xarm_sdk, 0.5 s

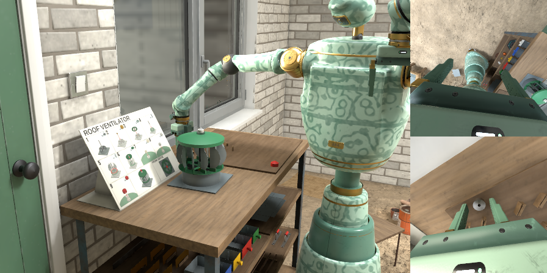R 220 -719 31, -1 0 -100, -100 -3 1, 49. L 421 259 433, 0 0 -100, 42 -91 0, 110. Base. Camera 1539 573 621, -72 -63 -28, -66 75 0
right.set_servo_cartesian([220.2, -719.0, 31.4, 179.5, -0.2, -88.2])
right.set_gripper_position(376)
left.set_servo_cartesian([420.8, 259.5, 433.2, 179.9, 0.2, 25.1])
left.set_gripper_position(850)
base.move(0.0, 0.0, 0.0)

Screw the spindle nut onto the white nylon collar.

right.set_servo_cartesian([220.2, -719.1, 23.9, 179.6, -0.3, -88.2])
left.set_servo_cartesian([420.9, 259.8, 433.1, 179.9, 0.2, 25.1])
